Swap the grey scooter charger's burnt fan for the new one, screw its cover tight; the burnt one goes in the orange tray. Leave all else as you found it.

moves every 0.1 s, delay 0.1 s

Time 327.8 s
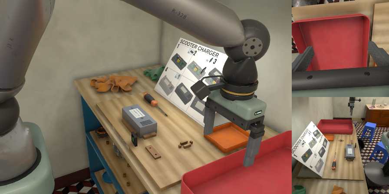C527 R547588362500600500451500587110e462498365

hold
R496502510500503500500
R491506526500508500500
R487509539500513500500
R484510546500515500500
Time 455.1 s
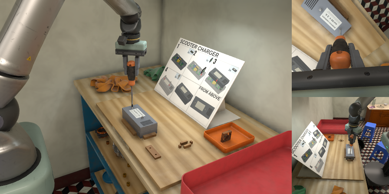C527 R486594482500600499404500529032e454497407

R501503500501551500500
R501503500500551499500e493499505
R501503500500550499500
R502503499500550500500
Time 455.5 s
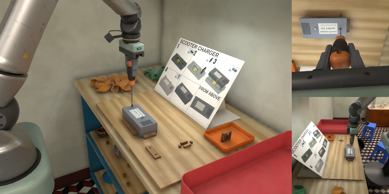C527 R486594482500600500451500587032e450496410

R501503499500551500500
R501503499500551499500
R500503499500551499500
R501503499500551499500
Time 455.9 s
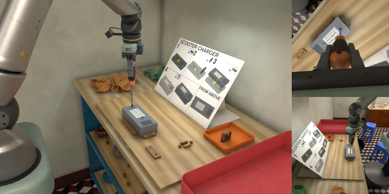C527 R486594482499600501535500594032e445495413

R501503499499550499500
R500503499499550499500
R500503499499551499500
R500503499499551499500
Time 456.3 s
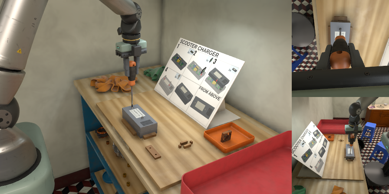C527 R486594482500600500590500544032e441494415

R500503499499551500500
R500503499500549500500
R500503499499539499500
R499503500499530499500
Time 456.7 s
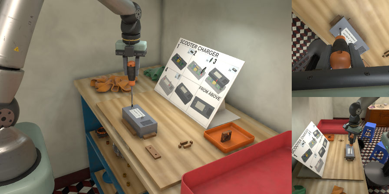C527 R486594482500600501597500476032e437494417

R500503499499527500500
R500504499500524500500e493501508
R500503499499514500500e492501508
R500503500499505500500
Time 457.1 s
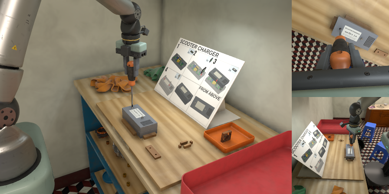C527 R486594482500600501585501447032e435494419

hold
R500503499
hold
R500499500499495500500
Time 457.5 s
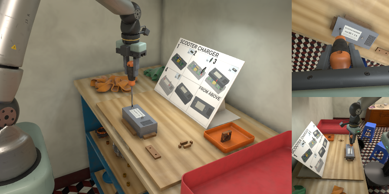C527 R486594482500600501584500446032e434494420

R500495500499487500500
R501494500500470500500
R501497500500454500500
R501500500500448500500
